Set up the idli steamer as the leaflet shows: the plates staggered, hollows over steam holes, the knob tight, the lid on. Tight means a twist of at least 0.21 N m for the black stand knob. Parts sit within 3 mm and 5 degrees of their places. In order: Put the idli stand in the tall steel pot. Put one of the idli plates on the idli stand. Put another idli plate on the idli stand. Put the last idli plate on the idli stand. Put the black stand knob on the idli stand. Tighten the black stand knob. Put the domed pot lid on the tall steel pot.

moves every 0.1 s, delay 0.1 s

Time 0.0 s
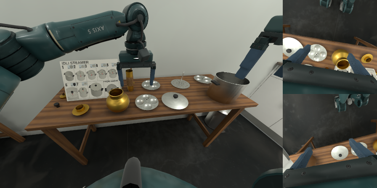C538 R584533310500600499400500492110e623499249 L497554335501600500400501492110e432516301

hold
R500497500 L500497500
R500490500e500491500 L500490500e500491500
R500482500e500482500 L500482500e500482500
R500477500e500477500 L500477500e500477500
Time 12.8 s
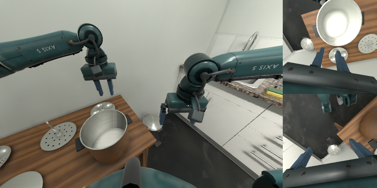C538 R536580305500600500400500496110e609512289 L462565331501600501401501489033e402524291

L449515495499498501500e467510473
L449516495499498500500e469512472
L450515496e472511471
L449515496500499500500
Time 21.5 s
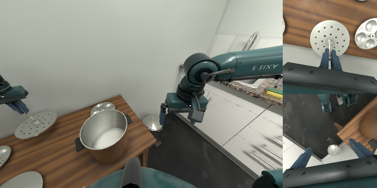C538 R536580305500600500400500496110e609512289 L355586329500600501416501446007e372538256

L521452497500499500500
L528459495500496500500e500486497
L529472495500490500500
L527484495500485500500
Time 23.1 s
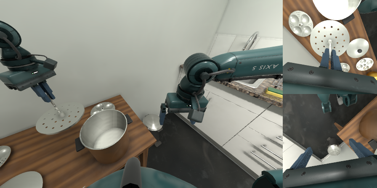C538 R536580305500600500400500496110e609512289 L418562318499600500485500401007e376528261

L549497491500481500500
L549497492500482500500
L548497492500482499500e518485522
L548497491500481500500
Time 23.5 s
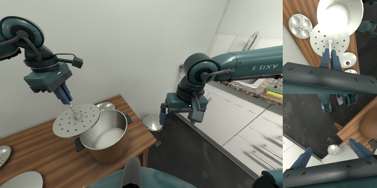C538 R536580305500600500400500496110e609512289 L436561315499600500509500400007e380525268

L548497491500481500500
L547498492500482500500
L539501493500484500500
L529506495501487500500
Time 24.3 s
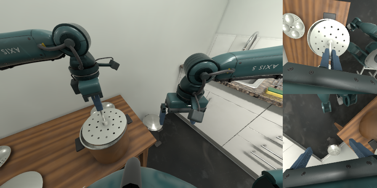C538 R536580305500600500400500496110e609512289 L464566310500600500546500411007e395519283

L500499500
hold
L499500501
L495503503500499499500
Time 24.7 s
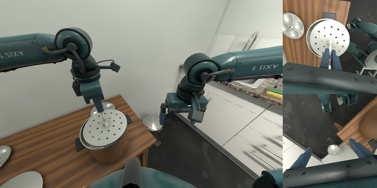C538 R536580305500600500400500496110e609512289 L464566310500600500545500411007e395519283

L491508505
L491516504501499499500
L494523502e494508497
L498529500
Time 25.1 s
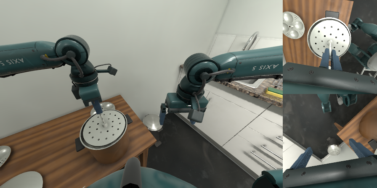C538 R536580305500600500400500496110e609512289 L461573312501600501547500412007e392523282

L500532500
L500535500
L500535500
L500535499
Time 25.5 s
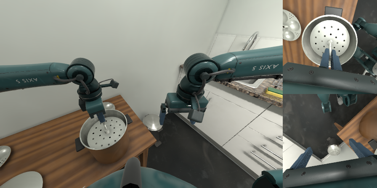C538 R536580305500600500400500496110e609512289 L461587312501600501547500412007e391529283

L500534499
L500534499
L500534499e501512503
L500532499
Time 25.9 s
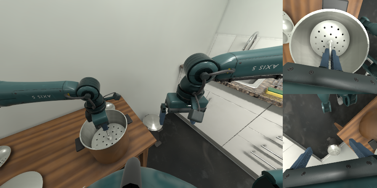C538 R536580305500600500400500496110e609512289 L461602312501600501547500412007e391536285

L500528500
L500521500
L500513500
hold
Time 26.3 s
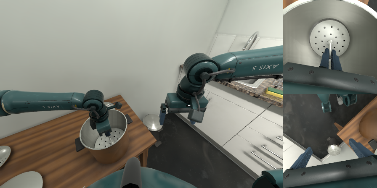C538 R536580305500600500400500496110e609512289 L461612312501600501547500412007e392540286

L500500500
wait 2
L500500500500500500527
L500499500
L500491500
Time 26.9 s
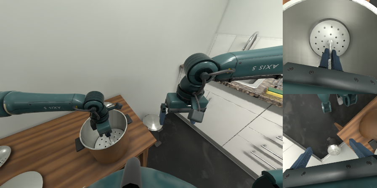C538 R536580305500600500400500496110e609512289 L461612312501600501547501412018e392540286

L500479500
L500465501
L500454500
L495450499
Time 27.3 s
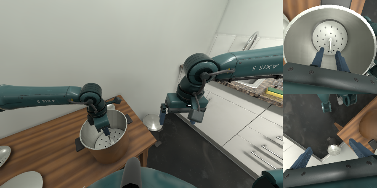C538 R536580305500600500400500496110e609512289 L461599312501600501547501412034e391535284

L487453497499500500512e489478485
L470471494499501500500e479488474
L454490491500503500500
L446503489500503500500
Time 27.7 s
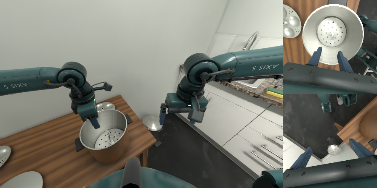C538 R536580305500600500400500496110e609512289 L452585310501600501546500411046e386529278

L445506489499503500500
L445507489499503500500
L445507489500503500500
L445506489500503501500
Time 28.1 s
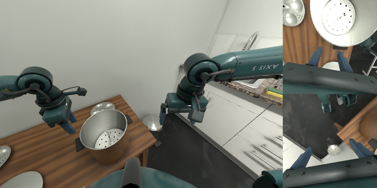C538 R536580305500600500400500496110e609512289 L426588305502600501541500409046e371536252

L445506490500503501500
L445506490500503501500
L446507489499503500500
L445506489499503500500
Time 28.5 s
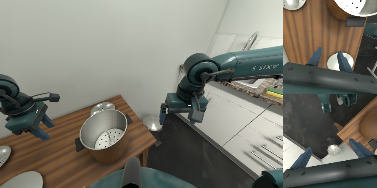C538 R536580305500600500400500496110e609512289 L403591300501600500537500407046e367541233

L445506489500503501500
L446506490500503501500
L446506490500503501500
L445507490500503500500e503506481
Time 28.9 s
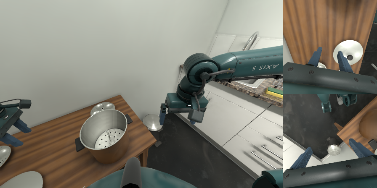C538 R536580305500600500400500496110e609512289 L379593295501600500533500406046e368543221

L445507490500503500500e503505486
L445506490500503501500e502504490
L446506489500503501500e501502494
L446506489500503501500
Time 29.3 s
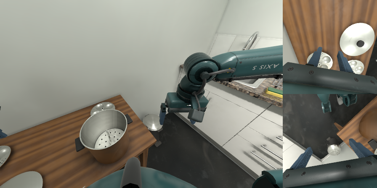C538 R536580305500600500400500496110e609512289 L359596291501600500529500404046e368544217

L445506490500503501500
L445508491500504501500
L446512490500504501500
L452522491500503501500
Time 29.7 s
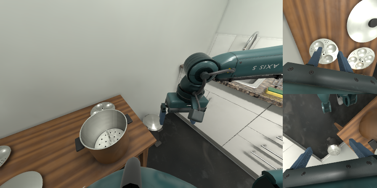C538 R536580305500600500400500496110e609512289 L333599286501600500524500403046e368544219

L459533492500502501500
L471542496
L483544498
L492538499
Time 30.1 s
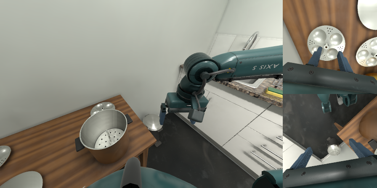C538 R536580305500600500400500496110e609512289 L320615283500600499522499402046e367544227

L498526500
L500513501
hold
hold
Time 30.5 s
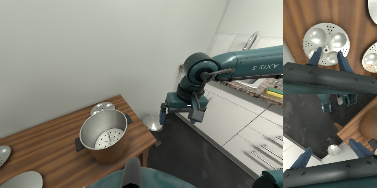C538 R536580305500600500400500496110e609512289 L320622283500600500522500402046e367544230

hold
L494504503
L488508505501500500500
L490513505e500501519
L494517502
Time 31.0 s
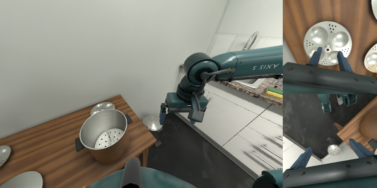C538 R536580305500600500400500496110e609512289 L317624284500600500522500402046e367545233

L498517501
L499516500
L500509500
hold
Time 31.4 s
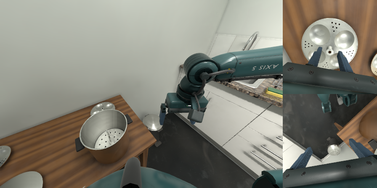C538 R536580305500600500400500496110e609512289 L316632285500600501522501402046e368547240

hold
L500500500500500500460
L500500501500500500460
L500500500500500500460
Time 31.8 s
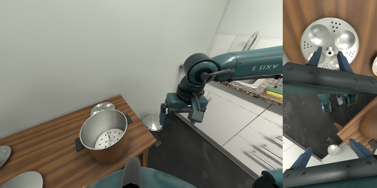C538 R536580305500600500400500496110e609512289 L316632285500600501522501402042e368547239

L500500500500500500462
hold
hold
hold
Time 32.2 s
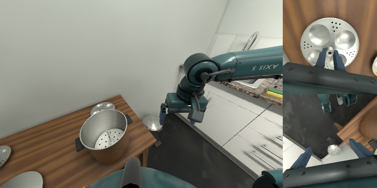C538 R536580305500600500400500496110e609512289 L316632285500600501522501402021e368547239

hold
L500490500
L500479500
L500464500
L501452500
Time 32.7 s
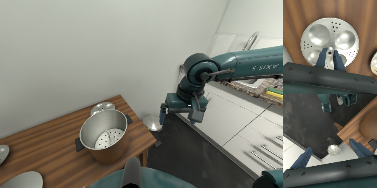C538 R536580305500600500400500496110e609512289 L316626285500600500522500402021e368545235

L502446501
L505444502
L514447503
L524450505
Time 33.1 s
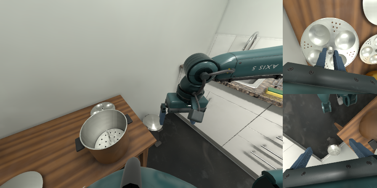C538 R536580305500600500400500496110e609512289 L317604285500600501522501403021e367543227

L535460506500502500500
L545470508499505499500
L552481509499506499500
L555489511500506499500e502505490
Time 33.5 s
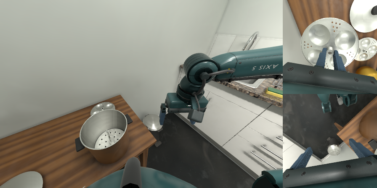C538 R536580305500600500400500496110e609512289 L333588288499600500518500402021e368543221

L556495510500506499500e502505493
L558496510500506499500e501502498
L558497510500505499500e501500502
L559497510499505499500
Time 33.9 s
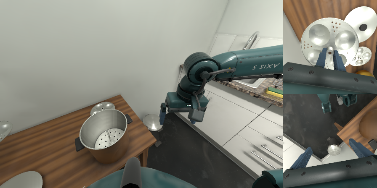C538 R536580305500600500400500496110e609512289 L353585292499600501511501401021e368544219

L559497510499505499500
L557497510500505499500
L557497510500506498500
L558497510499506498500
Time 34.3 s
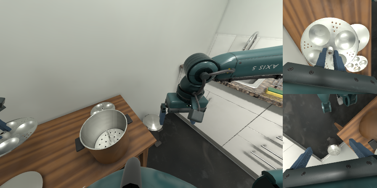C538 R536580305500600500400500496110e609512289 L379584296499600501504501400021e367542224

L558497510499505499500
L558497510500505499500
L558497510500505499500e504487536
L557496510500505499500e507482540
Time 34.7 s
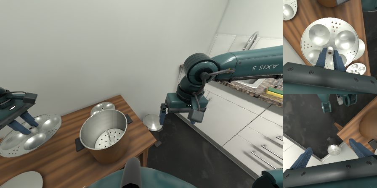C538 R536580305500600500400500496110e609512289 L403582301500600500496500400021e368538238

L557496510500505500500
L557496509500505500500
L557497509499505499500
L556496510499505499500
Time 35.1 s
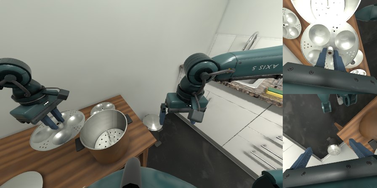C538 R536580305500600500400500496110e609512289 L427581305499600500489500401021e373531257

L557496510500505499500
L556497510500505499500e532483546
L553500510500505500500
L547503509500504500500
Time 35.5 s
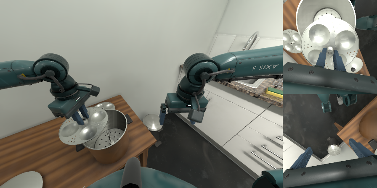C538 R536580305500600500400500496110e609512289 L450580309500600499482499402021e386524276

L531511505500503499500
L513515502
L502511500
L500504500
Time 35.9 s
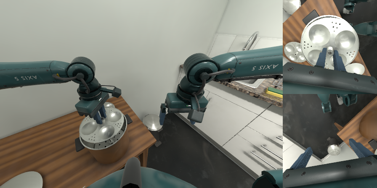C538 R536580305500600500400500496110e609512289 L461584311500600499478499402021e392526283

hold
hold
L499508500501499500500
L498517501501498500500
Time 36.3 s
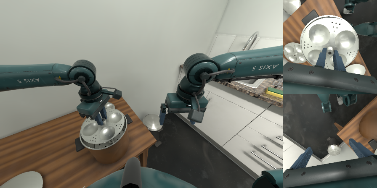C538 R536580305500600500400500496110e609512289 L461585311500600500478500402021e392526283

L499524500
L500525500
L500520500
L500514500
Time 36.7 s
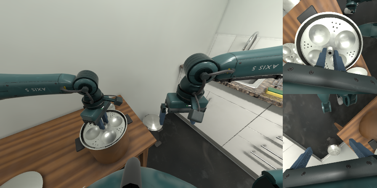C538 R536580305500600500400500496110e609512289 L461594311500600500480500402021e391530284

L500513500e500504501
L500516500e501505502
L499523501e500508502
L499530501
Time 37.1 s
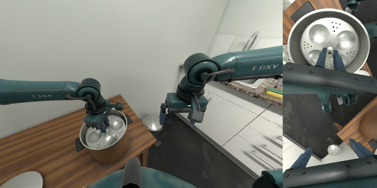C538 R536580305500600500400500496110e609512289 L461602312500600500480500402021e392534285

L499534501
L499533501
L499532501
L500529501
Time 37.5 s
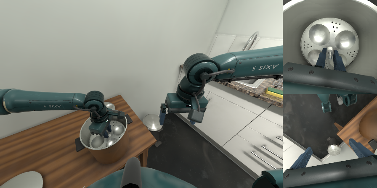C538 R536580305500600500400500496110e609512289 L461616312500600500480500402021e393541287

L500521501
L500512500
L500505500
hold
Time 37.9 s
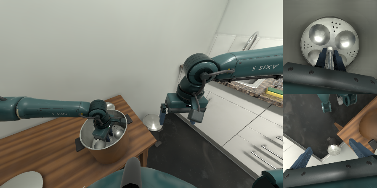C538 R536580305500600500400500496110e609512289 L460624312500600500480500402021e394544287

hold
L500500500500500500525
L500499500
L500491500
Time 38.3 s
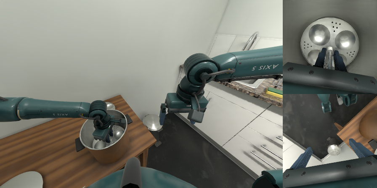C538 R536580305500600500400500496110e609512289 L461624312500600500480500402033e394544287

L500480500
L500465500e496481496
L500454500e496474495
L500447500
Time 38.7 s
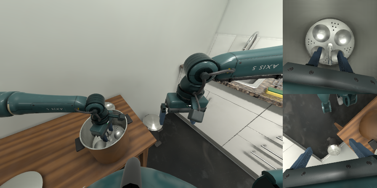C538 R536580305500600500400500495110e609512289 L460610312500600501480501402046e392537286

L500445501
L497447505
L494452513
L487471528
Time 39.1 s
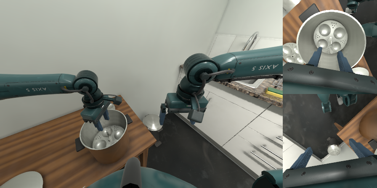C538 R536580305500600500400500496110e609512289 L459588315500600501480501402046e391528283

L481490542500502500500
L477502549e506502506
L476505551500502501500
L476506552500502501500
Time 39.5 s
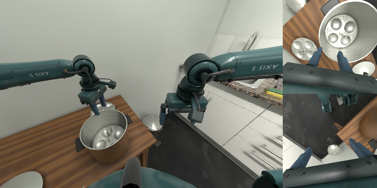C538 R536580305500600500400500496110e609512289 L450586334500600500478500403046e393528285

L476507550500502501500
L476509551501502500500
L476513551501503500500
L478522547
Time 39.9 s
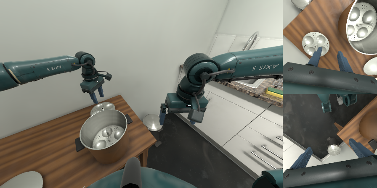C538 R536580305500600500400500496110e609512289 L440590355501600499474500403046e400532291

L481530541501502501500
L485541533
L489548524
L493552514
